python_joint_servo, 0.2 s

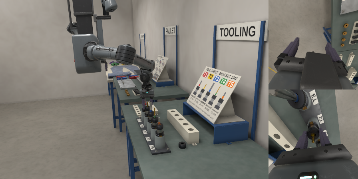R joints 92 64 -112 121 -72 -10 68, 372 -318 966, 0 0 -100, -98 22 0, 40. L joints 45 143 -75 131 -55 16 154, 100 581 1108, 0 0 -100, 91 -41 0, 94. Torso joints 510. Base. Camera 69 -1671 1446, 15 96 -25, 98 -17 -5
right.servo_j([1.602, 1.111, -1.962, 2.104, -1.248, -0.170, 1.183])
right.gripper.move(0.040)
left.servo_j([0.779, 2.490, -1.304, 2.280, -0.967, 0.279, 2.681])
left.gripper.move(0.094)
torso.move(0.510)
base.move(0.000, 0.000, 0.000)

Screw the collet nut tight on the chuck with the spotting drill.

right.servo_j([1.574, 1.115, -1.929, 2.102, -1.261, -0.176, 1.641])
right.gripper.move(0.030)
left.servo_j([0.779, 2.489, -1.305, 2.281, -0.966, 0.278, 2.681])
